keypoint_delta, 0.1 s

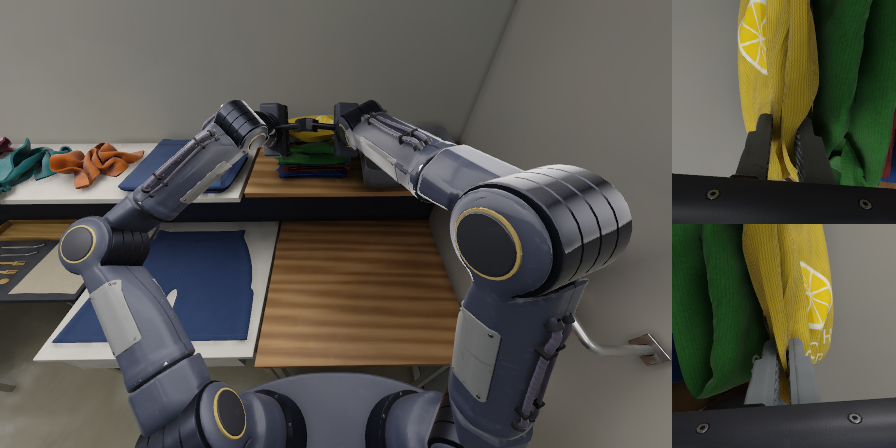R 3 308 611, -21 49 85, 0 -87 50, 7. L -115 308 613, 24 48 84, 0 87 -50, 18. Base. Head 0 47. Camera 1606, 0 73 68, 100 0 0

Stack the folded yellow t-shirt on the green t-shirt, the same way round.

R500498500500511494501492506 L500498500500506497501498502 B500500500
